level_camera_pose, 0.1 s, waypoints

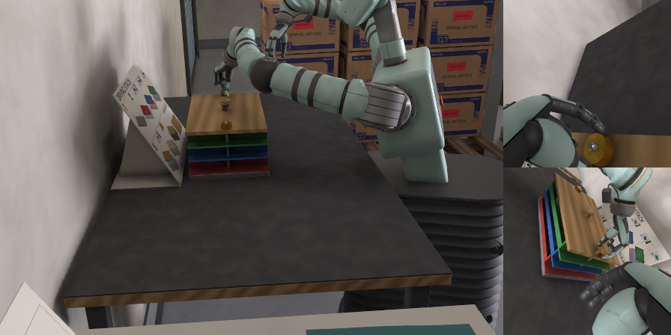R 81 395 1938, -1 100 0, -67 -1 -75, 45, tips 13 11 105, 17 68 105, 3 68 105. L -103 465 1740, -1 100 0, 75 0 -66, 8, tips -4 -25 104, 29 -55 105, 6 -37 59. Base. Camera 1444, -1 39 92, 100 3 0
R520599734499600500433499425045t500500500i500500500m500500500 L474616685499600500575500434008t500500500i500500500m500500500 B500500500

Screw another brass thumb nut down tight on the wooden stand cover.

R520599734499600500433500425045t500499500 L474616685499600500575501434020t510506500i491495500 B501500500
